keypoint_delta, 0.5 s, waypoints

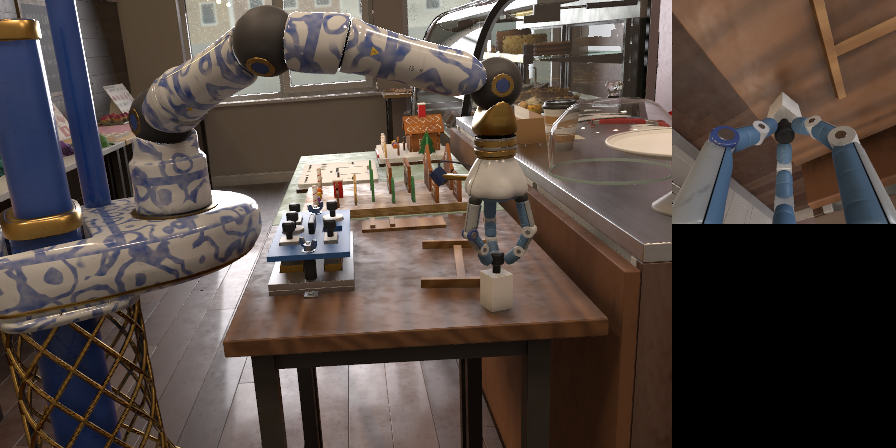R 219 319 894, 0 100 0, 89 0 46, 21, tips 0 -17 147, 16 9 147, -18 10 146. Base. Camera 411, -2 27 96, 100 7 0

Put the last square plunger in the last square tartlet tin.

R500501500517501509483501491t500512495i486492493m512492495 B500500500
